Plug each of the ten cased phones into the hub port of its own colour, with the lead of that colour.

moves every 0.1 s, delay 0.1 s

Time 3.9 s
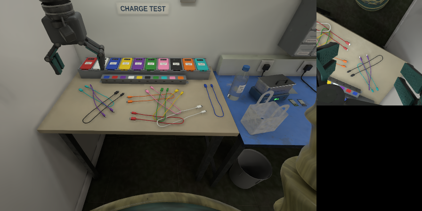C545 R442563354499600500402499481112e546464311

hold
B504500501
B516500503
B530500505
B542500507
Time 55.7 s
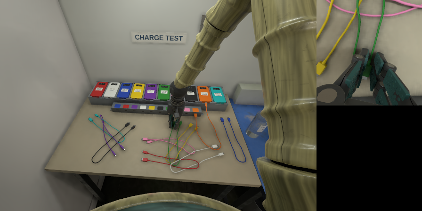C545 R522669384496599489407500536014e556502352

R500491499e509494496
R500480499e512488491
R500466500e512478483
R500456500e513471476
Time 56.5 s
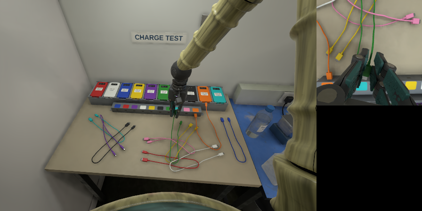C545 R522638382496599489407500536014e566482334

R498447493499499500500e517473467
R498447492e518476466
R498448491500499500500e516477465
R497448490e514479465
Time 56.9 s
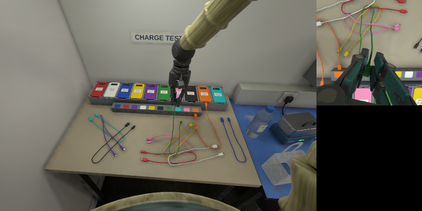C545 R521618379496599489406500534014e571473323

R496447490499499500500e513480465
R497448490499498500500e512482466
R497448489e512484466
R496448488500499500500e511486466
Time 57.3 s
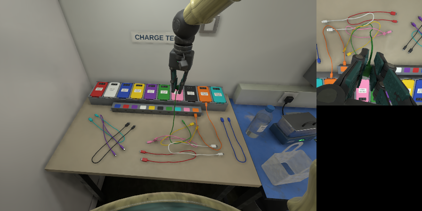C545 R520595375496599489405500532014e577464307

R496448488500499500500e510487467
R496448487499498500500e510489468
R497449487e509490470
R497449488500499500500e511493472
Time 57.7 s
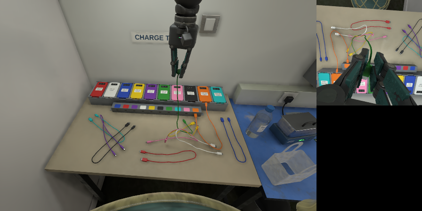C545 R519569369496599489405500530014e583457288

R496449487500499500500e529503484
R496449487e546514498
R497449489499499500500e547518506
R497450489e537516506
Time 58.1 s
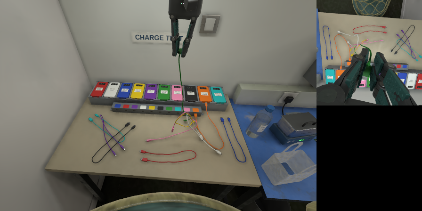C545 R517547363497599490404500529014e598460284

R496451488499499500500e527512504
R495454488e518509503
R496464491e511506503
R498477495e506503502
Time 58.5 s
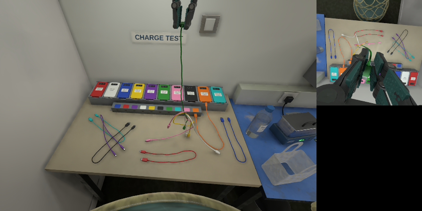C545 R516529358497599490404500528014e606464284

R499489498e502502502
hold
hold
R499500500
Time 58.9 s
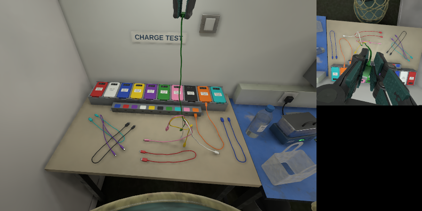C545 R516524357497599489404500528014e608465284

hold
hold
hold
R499500500
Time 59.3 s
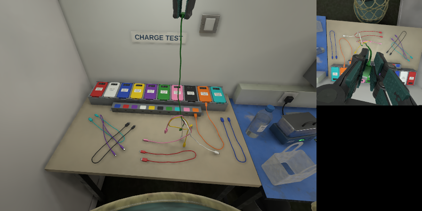C545 R516524357497599489404500528014e608465284

hold
hold
hold
hold
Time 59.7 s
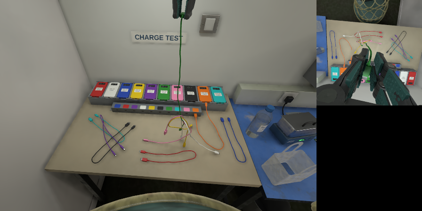C545 R516525357497599489404500528014e608465285

hold
hold
hold
hold
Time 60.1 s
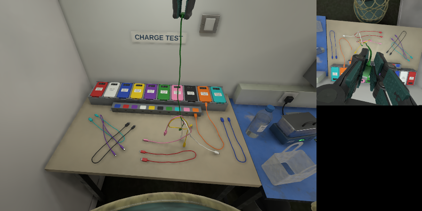C545 R516525357497599489404500528014e608465285

hold
hold
hold
hold
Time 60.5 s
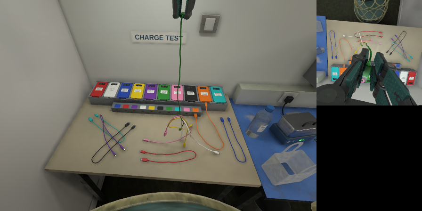C545 R516525357497599489404500528014e608465285

hold
hold
hold
R499532499e522522529
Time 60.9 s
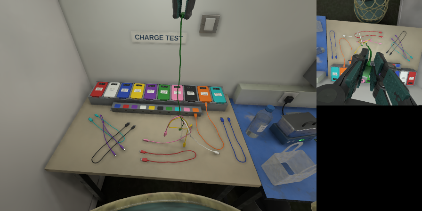C545 R516525357497599489404500528014e608465285

R499553499e533536544
R501514503e529536540
R500467501e522532535
R498490496e516526527
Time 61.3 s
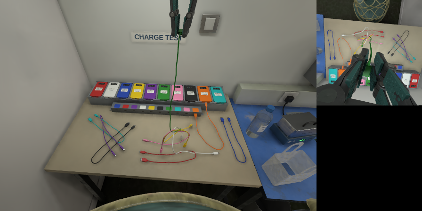C545 R516532357496599489404500528014e617476297

R498534497e510519518
R499510501e501504504
R500461502e494491493
R499458497
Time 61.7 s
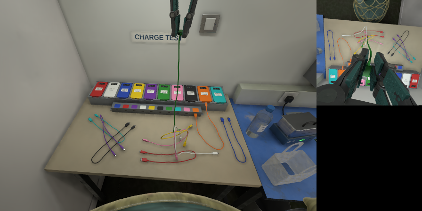C545 R516532357496599489404500528014e622483304

R498483495
hold
hold
hold
